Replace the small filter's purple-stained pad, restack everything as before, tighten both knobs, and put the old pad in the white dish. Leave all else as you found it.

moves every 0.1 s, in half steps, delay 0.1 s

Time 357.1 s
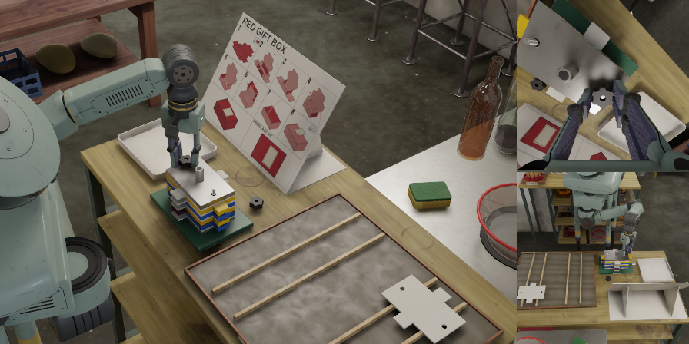C540 R466744552500600500402500518031e386713523

R499498502500390500500e501504503
R499498502500388500500e503506504
R500498500500388500500e502500501
R500498500500388500500e501496498
R498498499500388500500e500500500
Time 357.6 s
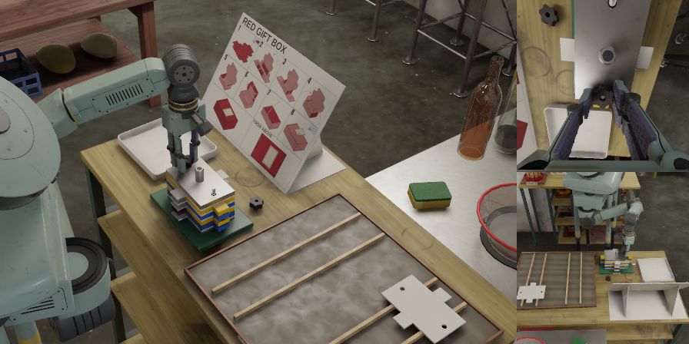C540 R466744552500600500433500426031e386712522

R497498501500386500500e500500500
R498498499500388500500e500500500
R498498499500388500500e500498500
R498498499500388500500e500500500
R498498499500390500500e500500500
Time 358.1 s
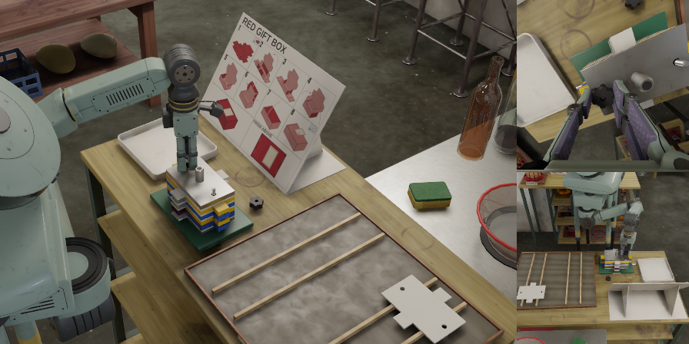C540 R466744552500600500531500405031e386712522

R498498499500390500500e499496497
R498498499500392500500e499496497
R498498499500390500500e499504502
R498498499500390500500e499504502
R498498499500388500500e498500499
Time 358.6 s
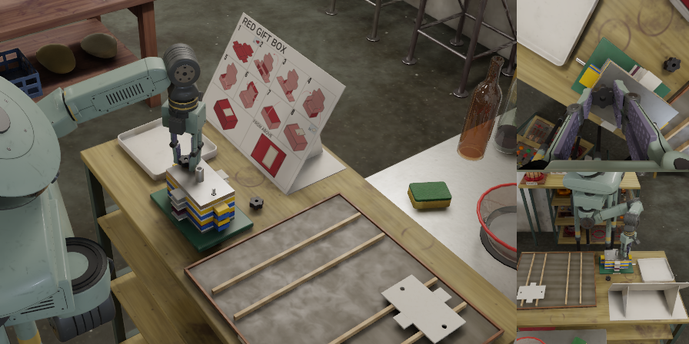C540 R466744552500600500598500478031e386712522

R498498499500388500500e499498497
R498498499500390500500e500502500
R501498498500390500500e499502502
R501498498500390500500e498498499
R500498500500396500500e499496497
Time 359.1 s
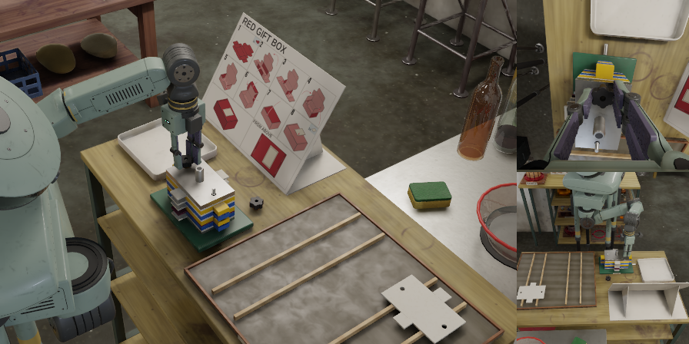C540 R466744552500600500567500574031e386712522

R500498500500418500500e499496497
R500498500500444500510e501504503
R500498500500470500500
hold
hold
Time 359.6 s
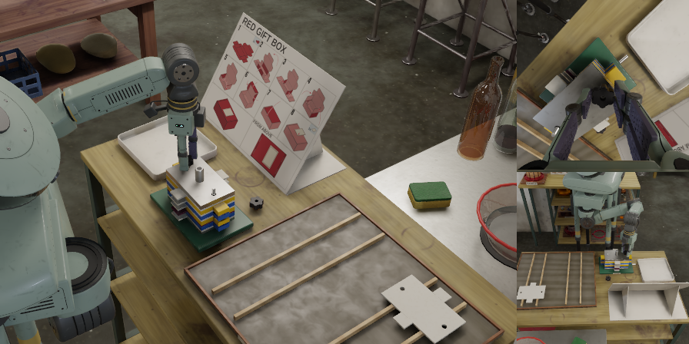C540 R466743552500600500508500600037e386712522

hold
hold
R500500500500540500500e499496497
R500500500500582500500
R500500500500600500500e503514508
R500502500500606500500e501504503
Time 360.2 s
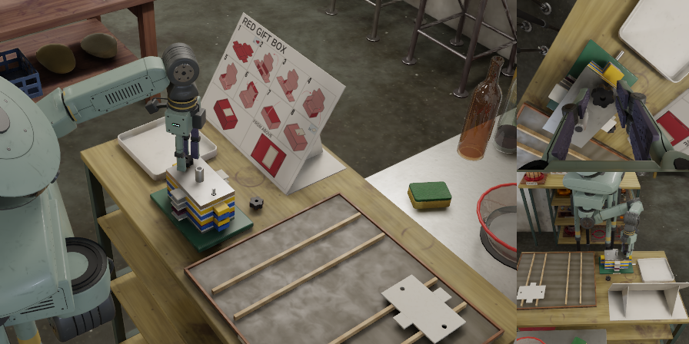C540 R466743552500600500536500593041e386712522

R500500500500608500500e501504503
R500500500500612500500e500500500
R500502500500612500500e499494497
R500500500500610500500e500500500
R500500500500610500500e500502500
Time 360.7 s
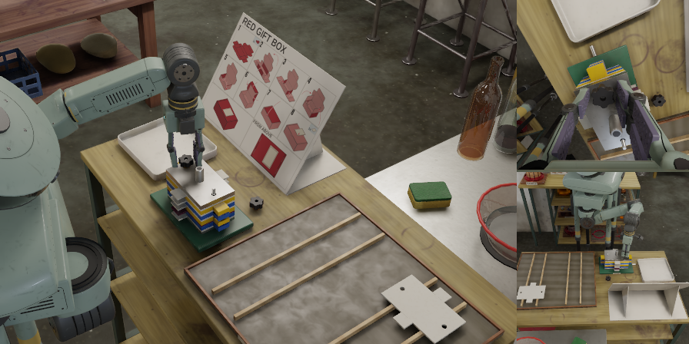C540 R466743552500600500599500517041e386713523

R500500500500612500500e499506502
R500500500500610500500e500500500
R500500500500610500500e500500500
R500500500500612500500e497494496
R500500500500610500500e499504502
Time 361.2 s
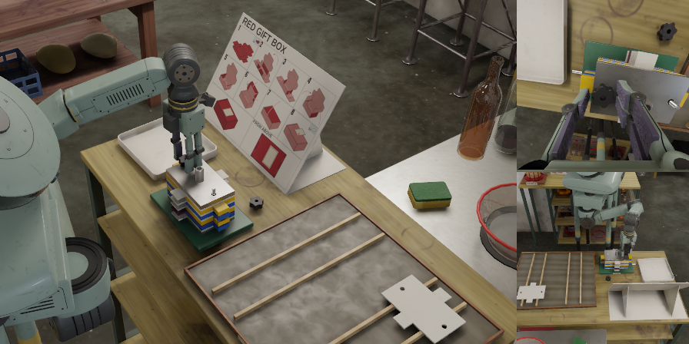C540 R466743552499600500564500423041e387713523

R500500500500608500500e498500499
R500502500498610499500e498500499
R500500500500612500500e499496497
R500500500500610500500e499506502
R500500500500610500500e500502500
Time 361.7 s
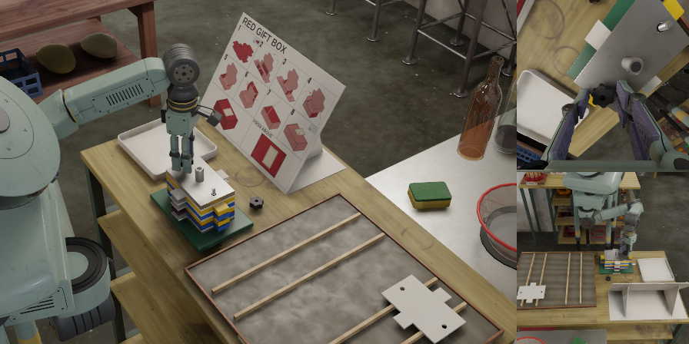C540 R466744552500600500466500406041e386713523

R500500500500612500500e499504502
R500500500500610500500e500500500
R501500498500610500500e499494497
R500500500500608500500e500500500
R500500500500610500500e500500500
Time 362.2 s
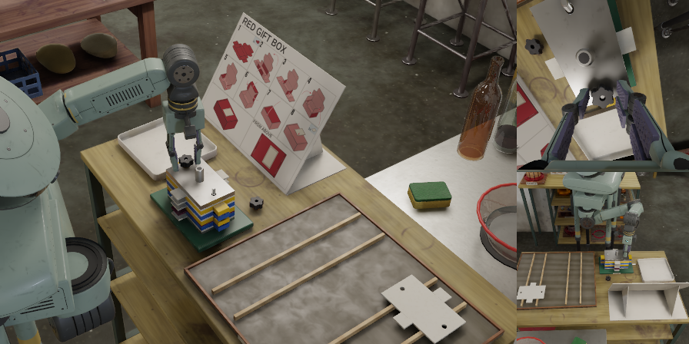C540 R466744552500600500402500482041e386713523

R500500500500600500500e500500500
R500500500500584500484
R500500500500552500500
R502500501500524500500
R500500500
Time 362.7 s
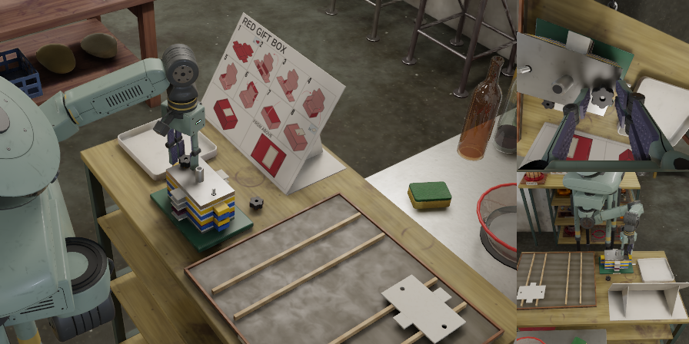C540 R466744552500600500419500559036e387716524

hold
hold
R500500500500500500493
R500500500500500500504
hold
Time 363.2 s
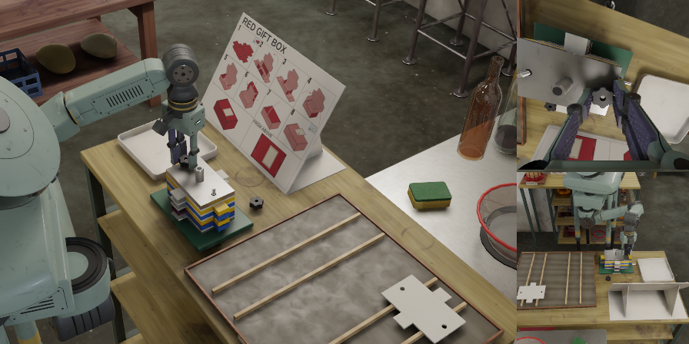C540 R466744552500600500421500562031e387716524

hold
R500500500500458500500e496480489
R500500500500416500500
R500500500500396500500e496480489
R500500500500394500500e499496497
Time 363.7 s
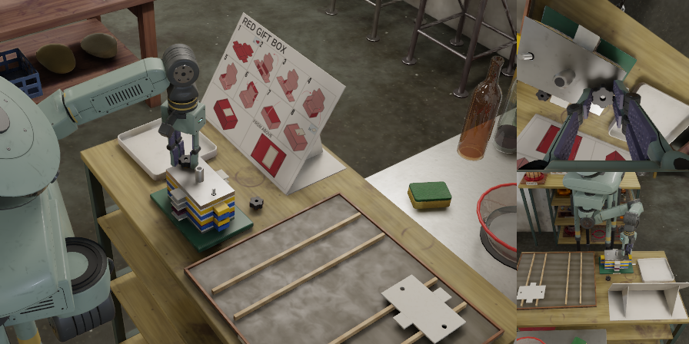C540 R466744552500600500406500534031e386712522

R500500500500390500500e501496498
R500500500500388500500e501496498
R500500500500388500500e501504503
R500500500500390500500e501504503
R500500500500390500500e500498500
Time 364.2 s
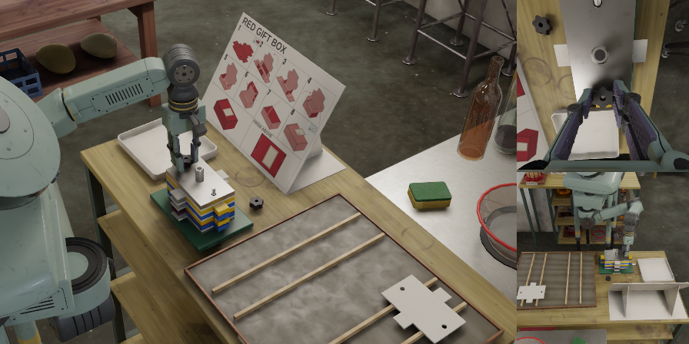C540 R466743552500600501422500437031e386712522

R500500500500388500500e499496497
R500500500500388500500e500500500
R500500500500390500500e500502500
R500500500500392500500e498500499
R500500500500390500500e499504502
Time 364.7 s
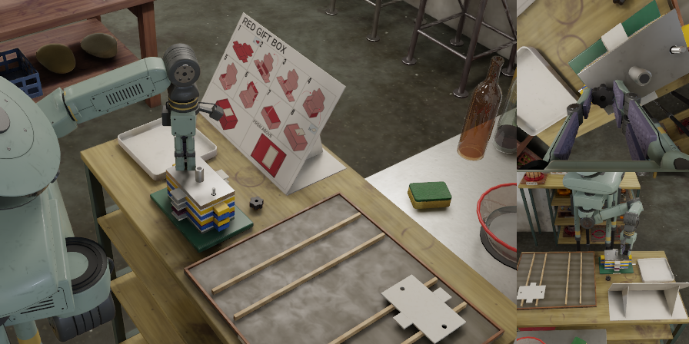C540 R466743552500600500515500401031e386711522

R498500499500390500500e499504502
R498500499500388500500e498502499
R500500500500390500500e499496497
R500500500500388500500e499496497
R500500500500388500500e499502502
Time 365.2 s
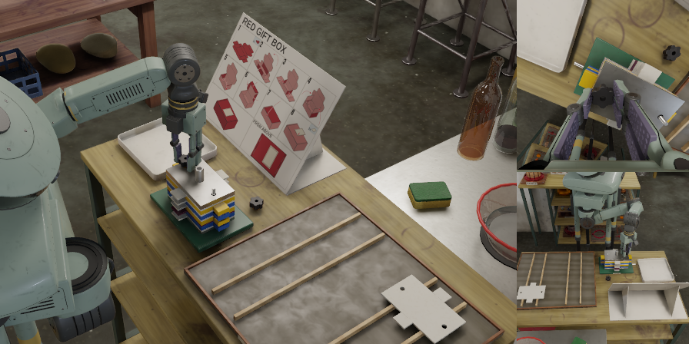C540 R466743552500600500593500463031e386711522

R498500499500388500500e499504502
R500500500500388500500e498500499
R500500500500388500500e499498497
R500500500500390500500e498500499
R500500500500392500500e498500499
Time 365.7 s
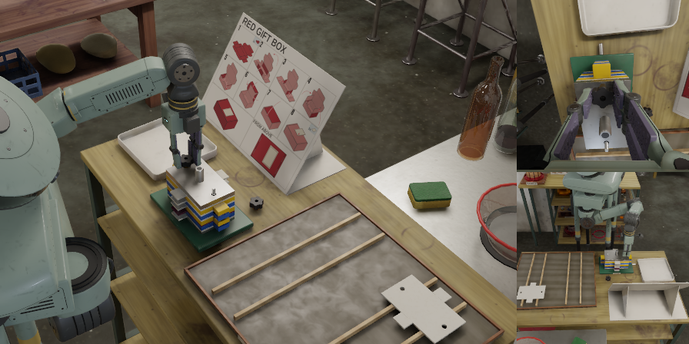C540 R466743552500600500578500562031e386711522

R500500500500398500500e500500500
R500500500500414500510e499504502
R500500500500446500500
hold
hold
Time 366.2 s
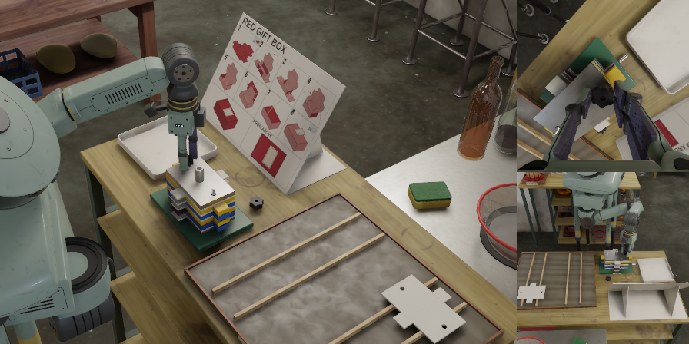C540 R466743552500600500508500600037e386711522

R500500500500500500500
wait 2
R500500500500534500500e500502500
R500500500500570500500e502502501
R500500500500592500500
R500500500500604500500e502508505
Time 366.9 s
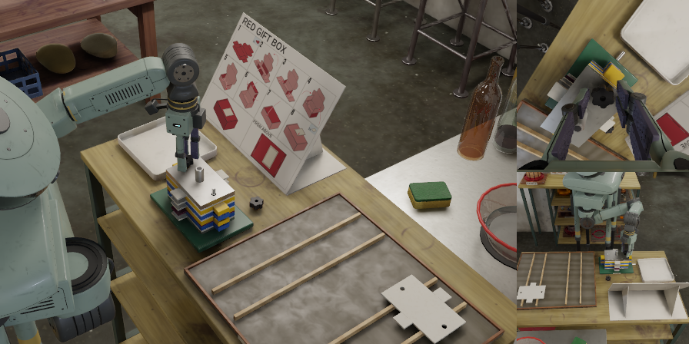C540 R466743552500600500532500595041e386712522

R500500500500608500500e502508505
R498498499500610500500e500498500
R500500500500610500500e501496498
R500500500500610500500e499496497
R500500500500612500500e501504503
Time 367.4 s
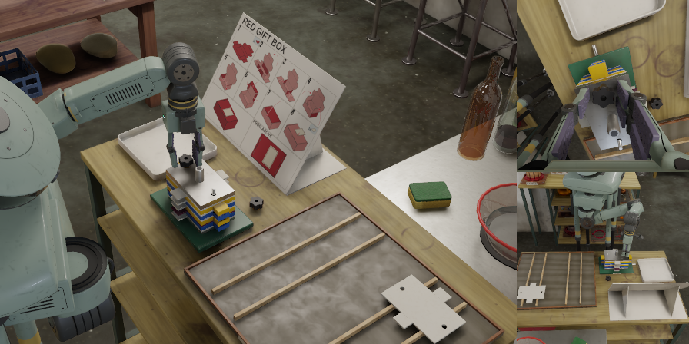C540 R466743552500600500597500524041e386713523

R500500500500612500500e500500500
R500500500500612500500e501504503
R500500500500610500500e500502500
R502500501501610498500e497494496
R500500500501612498500e498500499
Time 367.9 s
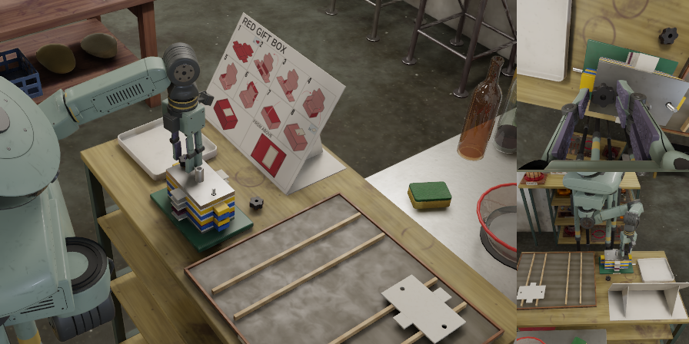C540 R466743552499600500569500428041e387713523

R500500500500610500500e500500500
R500500500500610500500e502502501
R500498500500612500500e499494497
R500500500500610500500e501504503
R500500500500608500500e500500500
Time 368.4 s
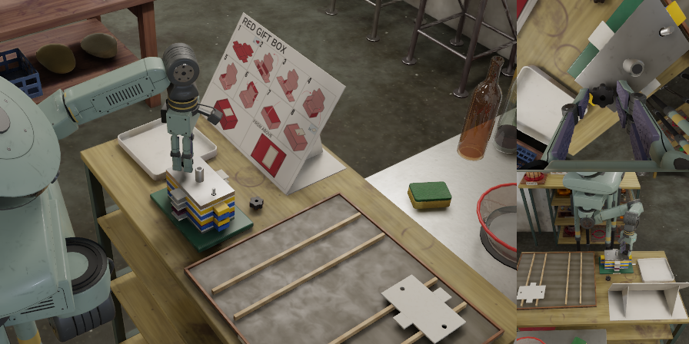C540 R466743552500600500471500404041e386713523

R500500500500606500500e501506503
R500498500500588500500e501504503
R500500500500564500484e500492496
R500500500500538500500
R500500500500516500500
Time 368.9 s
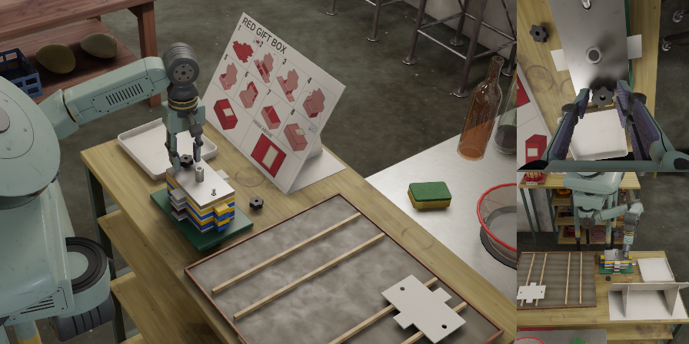C540 R466743552500600500409500460041e386713523

hold
hold
R500500500500500500500
R500500500500500500493
R500500500500500500504
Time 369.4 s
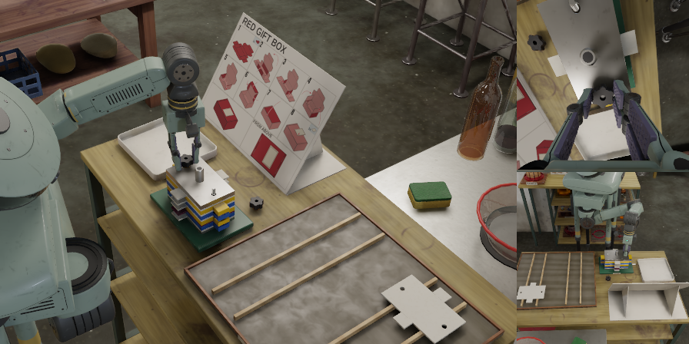C540 R466743552500600500406500467031e386713523

hold
hold
R500500500500464500500
R500500500500428500500e498488495
R500500500500406500500e499494497
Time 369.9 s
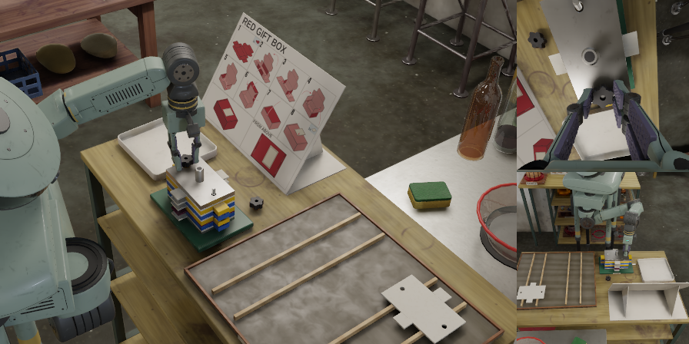C540 R466743552500600500410500456031e386712522

R500500500500394500500e500498500
R500500500500390500500e501496498
R500500500500390500500e502502501
R498500499500388500500e501504503
R498500499500390500500e500500500
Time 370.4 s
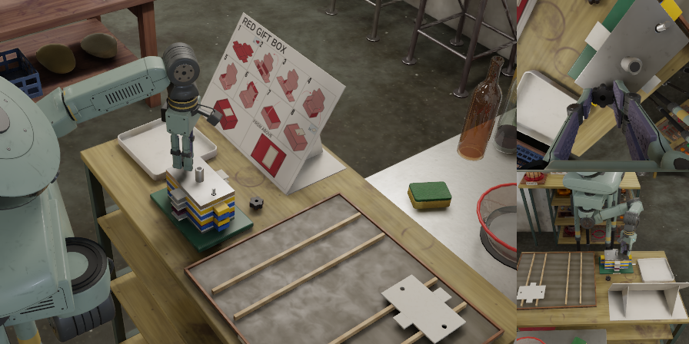C540 R466743552500600500485500401031e386712522

R498500499500390500500e501496498
R498500499500390500500e501496498
R498500499500388500500e500500500
R498500499500390500500e500500500
R498500499498388499500e500498500
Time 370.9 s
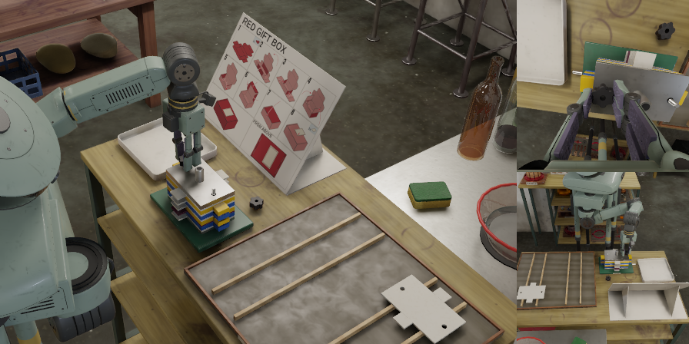C540 R466743552500600500577500437031e386711522

R498500499498388499500e499502502
R498500499500386500500e499504502
R500500500500390500500e500502500
R500500500500390500500e498500499
R500500500500390500500e500502500
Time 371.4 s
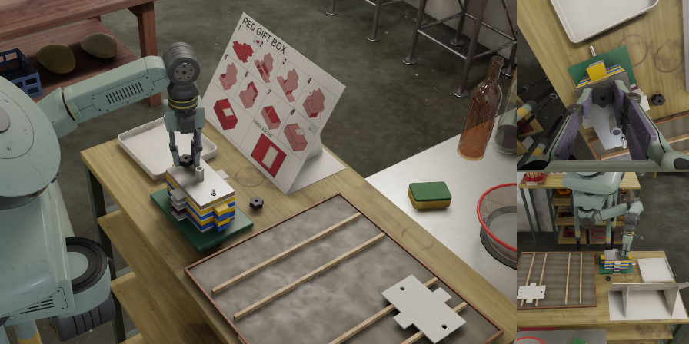C540 R466743552500600500593500536031e386711522

R500500500500388500500e498502499
R500500500500392500500e498502499
R500500500500408500500e498500499
R500500500500432500510e498500499
R500500500500462500500
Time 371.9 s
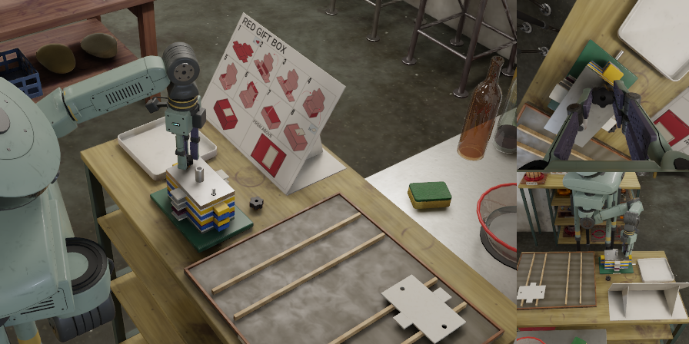C540 R466743552500600500522500598031e386712522

hold
hold
hold
hold
R500500500500534500500e499504502
R500500500500568500500e499502502
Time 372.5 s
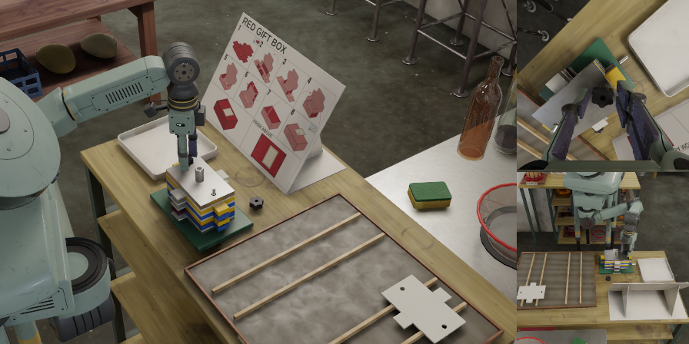C540 R466743552500600500505500600041e386711522

R500500500500590500500
R500500500500604500500e502510505
R500502500500608500500e501506503
R500500500500612500500e499494497
R500500500500610500500e502500501
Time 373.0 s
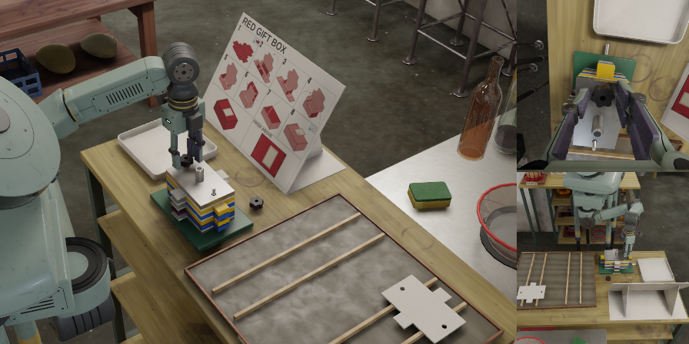C540 R466743552500600500578500562041e387713523

R500500500500610500500e500500500
R500500500500612500500e500502500
R500500500500612500500e499496497
R500500500500612500500e500500500
R500500500500612500500e500500500
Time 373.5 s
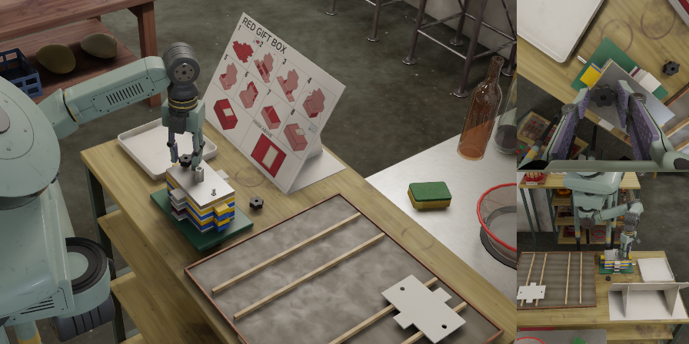C540 R466743552500600500593500464041e387713523

R500500500500610500500e499496497
R500500500500612500500e498500499
R500500500500610500500e499502502
R500502500500612500500e501506503
R500500500500610500500e500502500
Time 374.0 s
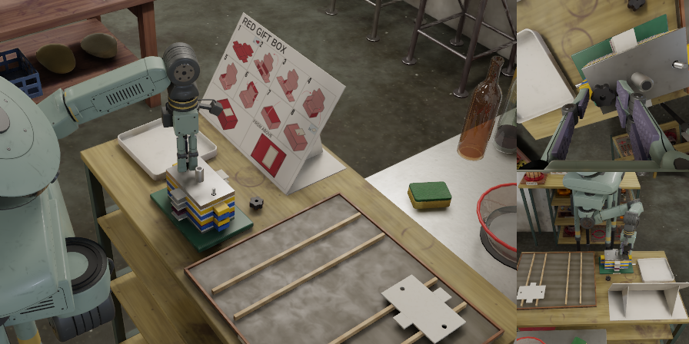C540 R466743552500600500515500401041e387713523

R500500500498610499500e500500500
R500500500498612499500e497494496
R500502500500606500500
R500500500500586500500e501506503
R502500501500560500484e497486492
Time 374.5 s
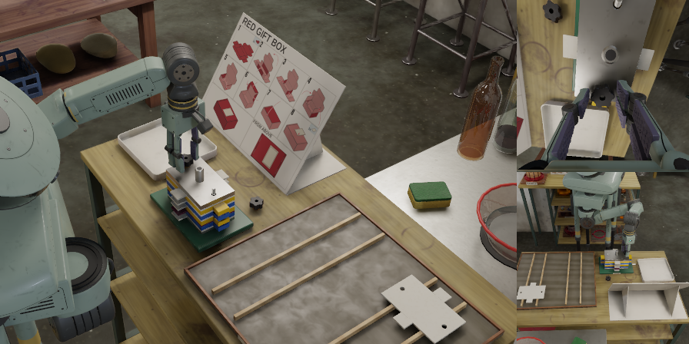C540 R466743552500600500423500436041e387714523

R500498500500534500500
R498500499500516500500
hold
hold
hold
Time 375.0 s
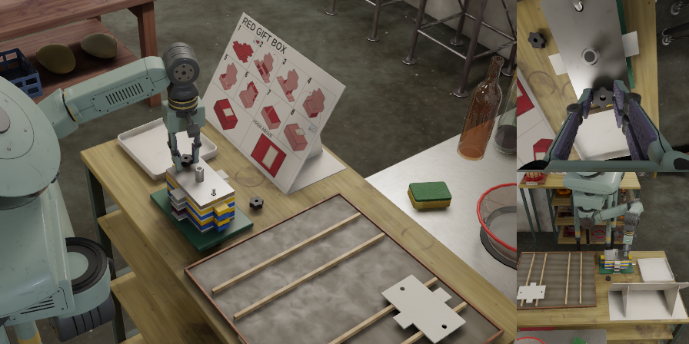C540 R466743552500600500407500463031e386713523

R500500500500500500493
R500500500500500500504
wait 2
R500500500500466500500
R500500500500430500500e498492495
R500500500500406500500e498500499
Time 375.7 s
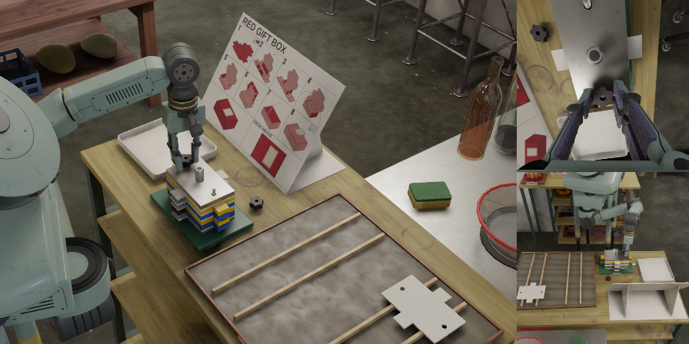C540 R466743552500600500415500447031e386712522

R500500500500396500500e500498500
R500500500500388500500e500500500
R500500500500390500500e500502500
R500500500500388500500e500500500
R498500499500390500500e500498500
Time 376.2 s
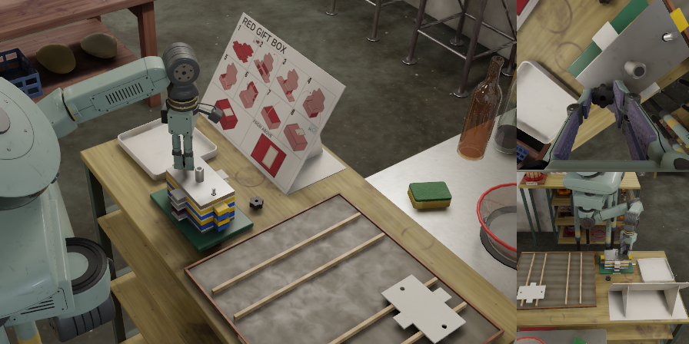C540 R466743552500600500498500400031e386712522

R498500499499390502500e500500500
R498500499499390502500e500500500
R498500499500390500500e500498500
R498500499500388500500e501504503
R500500500500388500500e501504503
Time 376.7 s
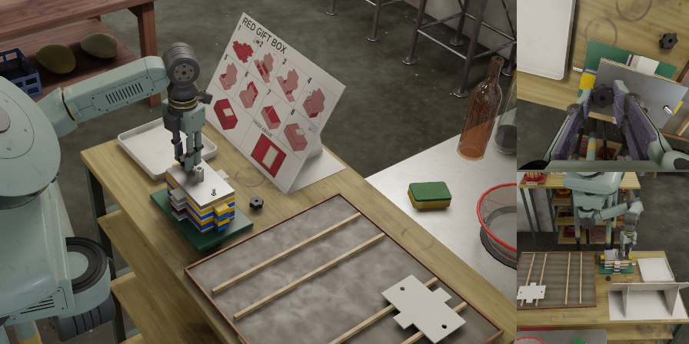C540 R466743552500600500585500448031e386711522

R500500500500388500500e500500500
R500500500498388499500e499496497
R498500499498388499500e499496497
R500500500500390500500e500502500
R500500500500388500500e499504502
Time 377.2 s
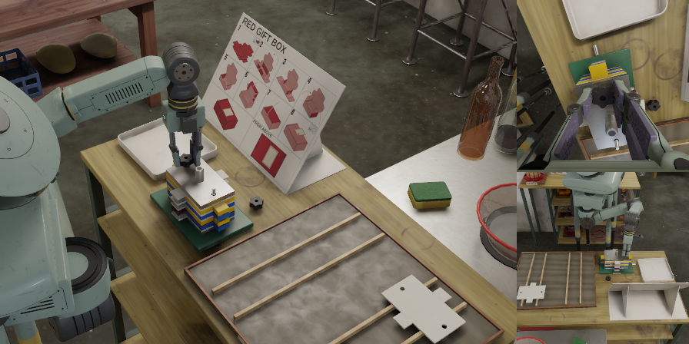C540 R466743552500600500588500547031e386711522

R500500500500388500500e500500500
R500500500500392500500e498498499
R500500500500410500500e500500500
R500500500500436500510e500502500
R500500500500466500500
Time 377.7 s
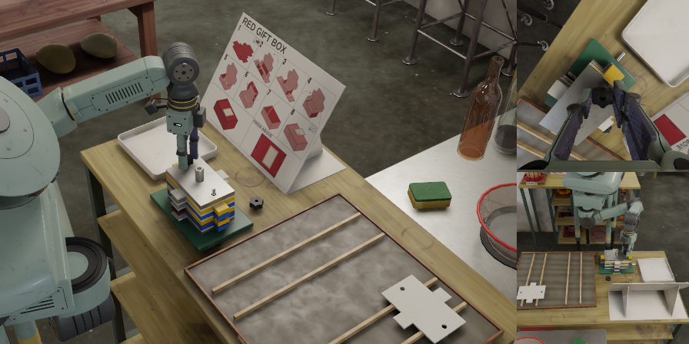C540 R466743552500600500514500599031e386711522

R500500500500488500500
hold
hold
hold
R500500500500534500500e501504503
R500500500500570500500e501502503
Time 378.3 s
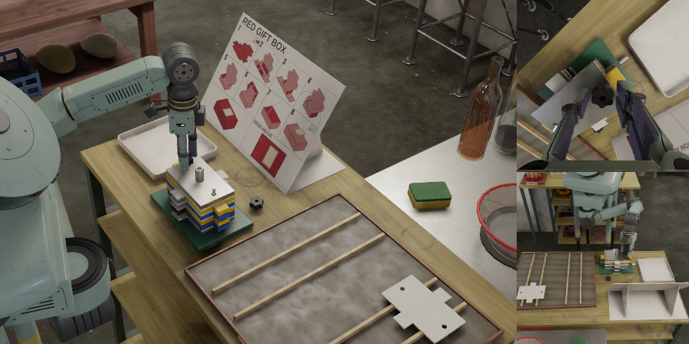C540 R466743552500600500504500600041e386711522

R500500500500590500500
R500500500500602500500e502510505
R500500500500610500500e501506503
R500500500500610500500e499494497
R500500500500610500500
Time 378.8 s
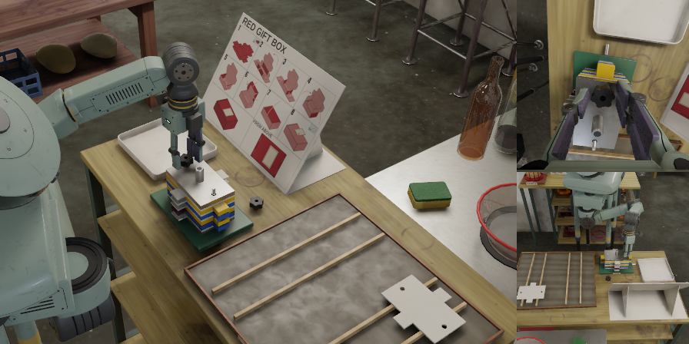C540 R466743552500600500578500562041e387713523

R500500500500608500500e500500500
R500500500500610500500e499496497
R500498500500610500500e500492496
R500500500500610500500e502502501
R500500500500610500500e500502500
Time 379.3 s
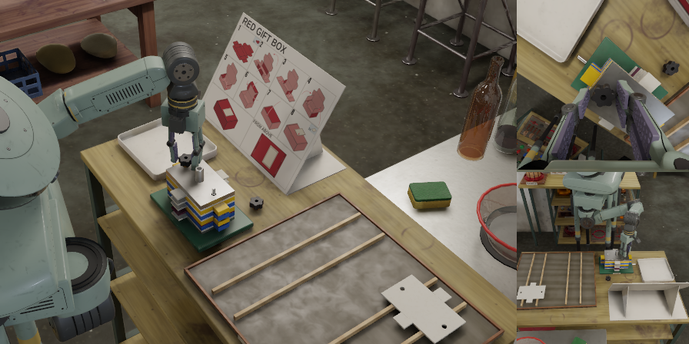C540 R466743552500600500593500464041e387713523

R500500500500610500500e499496497
R500500500500610500500e498500499
R500500500500612500500e498498499
R500500500500610500500e499504502
R500500500500610500500e499504502
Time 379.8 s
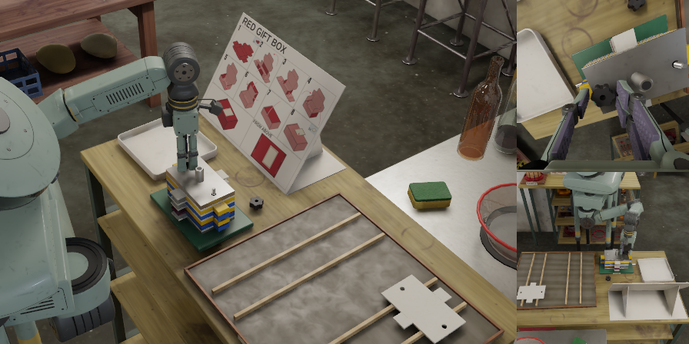C540 R466743552500600500515500401041e387713523

R502502501500610500500e499504502
R500500500500610500500e497494496
R500500500498606499500e499504502
R500500500500586500500e501506503
R500500500500562500484e498492495
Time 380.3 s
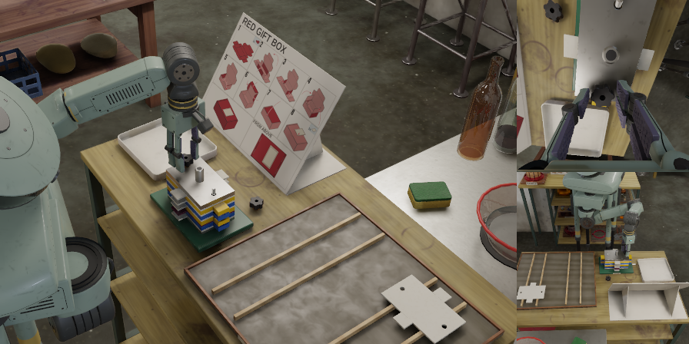C540 R466743552500600500424500436041e387713523

R500500500500534500500
R500500500500514500500
R500500500500504500500
hold
R500500500500500500500
